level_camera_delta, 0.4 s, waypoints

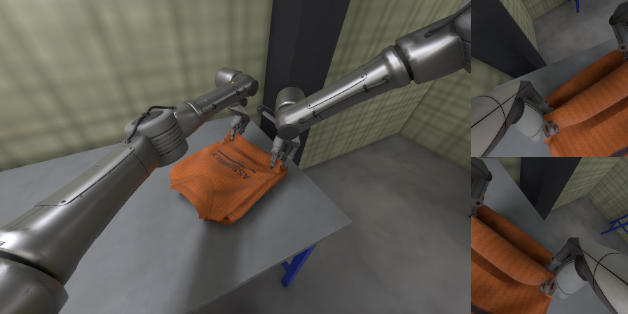R 142 474 487, -30 90 -30, 65 43 63, 6, tips 15 31 135, 26 54 136, 5 54 137, -11 49 130. L -2 474 639, -30 90 -30, -65 -43 -62, 4, tips 16 -34 135, 25 -53 135, 7 -55 137, -11 -51 130. Base. Head 0 42. Camera 1363, 0 67 74, 100 0 0

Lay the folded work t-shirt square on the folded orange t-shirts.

R505507504500500501494t505542482i493478489m500487493r500497499 L506506504500500502496t505462484i494520490m499514492r500503499 B500500500
